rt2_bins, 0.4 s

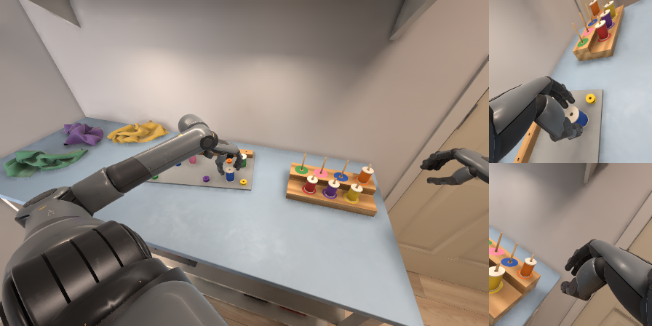R 758 -81 180, 23 44 -87, 71 53 46, 23, tips 17 27 123, 25 66 125, 6 66 125, -14 67 121. L 485 452 67, -1 0 -100, -96 28 1, 44, tips 17 -16 123, 26 -77 125, 6 -77 125, -13 -40 66. Base. Head 41 40. Camera 114 56 547, 58 50 -64, 66 -75 0

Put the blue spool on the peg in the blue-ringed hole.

0 128 128 128 128 128 128 195 128 128 128 128 128 128 128 128 128 128 128 128 128 128 120 128 128 128 141 128 127 128 128 129 128 128 130 128 128 128 128 128 128 128 128 128
